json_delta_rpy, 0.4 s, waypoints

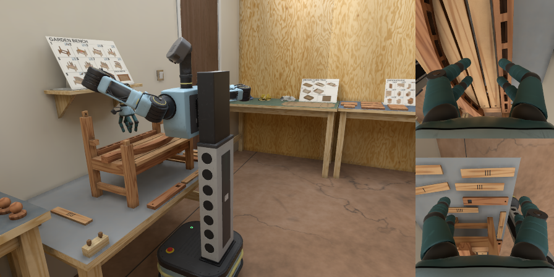R 218 -469 291, 0 0 -100, -100 0 0, 112, tips 19 -66 131, 19 66 131, -19 66 131, -19 -66 131. L 390 80 309, -7 0 -100, 98 -19 -7, 45, tips 18 31 131, 19 -31 131, -19 -31 131, -19 31 130. Base. Camera -665 1145 648, 45 -85 -27, -89 -46 -3

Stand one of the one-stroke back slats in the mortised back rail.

{"right": {"position": {"x": 0.1, "y": 0.1, "z": 0.1}, "rotation": {"roll": -0.2, "pitch": 0.0, "yaw": 0.0}, "thumb": {"thumb_x": 0.0, "thumb_y": 0.1, "thumb_z": 0.0}, "index": {"index_x": 0.0, "index_y": -0.1, "index_z": 0.0}, "middle": {"middle_x": 0.0, "middle_y": -0.1, "middle_z": 0.0}, "ring": {"ring_x": 0.0, "ring_y": 0.2, "ring_z": 0.1}}, "left": {"position": {"x": -77.6, "y": 166.0, "z": 32.0}, "rotation": {"roll": -5.3, "pitch": -0.5, "yaw": -15.0}, "grip": 0.42, "thumb": {"thumb_x": 0.0, "thumb_y": 1.0, "thumb_z": 0.0}, "index": {"index_x": 0.0, "index_y": 0.0, "index_z": 0.1}, "middle": {"middle_x": 0.0, "middle_y": -0.2, "middle_z": 0.0}, "ring": {"ring_x": 0.0, "ring_y": -0.6, "ring_z": 0.0}}}
